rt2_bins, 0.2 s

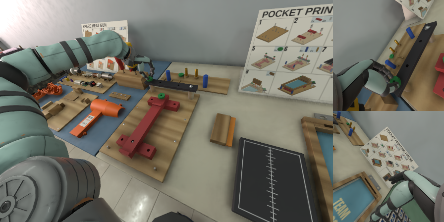R 539 -272 1085, 0 0 -100, 94 34 0, 81, tips 13 -10 103, 18 89 104, 3 90 105. L 546 459 951, 0 0 -100, -99 15 0, 15, tips 21 -26 103, 19 -54 105, 4 -53 104. Base. Head 36 35. Camera 199 53 1252, 49 49 -72, 57 -81 -15

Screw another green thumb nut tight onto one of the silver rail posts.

0 128 128 128 128 128 128 0 128 128 128 128 128 128 128 128 128 128 128 128 129 127 107 254 128 128 128 128 128 128 128 128 128 128 128 128 128 128
